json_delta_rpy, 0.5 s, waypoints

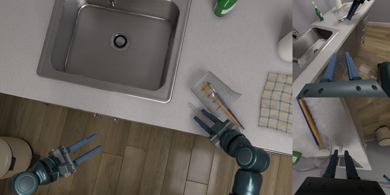R 664 -262 814, 57 37 -74, -61 79 -7, 21. L 614 69 852, 38 -73 -57, -92 -34 -18, 26. Camera 588 -87 1869, 14 -1 -99, -10 -99 -1

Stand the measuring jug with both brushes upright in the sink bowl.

{"right": {"position": {"x": 3.5, "y": 1.2, "z": -25.8}, "rotation": {"roll": -5.1, "pitch": 8.9, "yaw": -2.2}}, "left": {"position": {"x": 0.0, "y": 0.0, "z": 0.2}}}
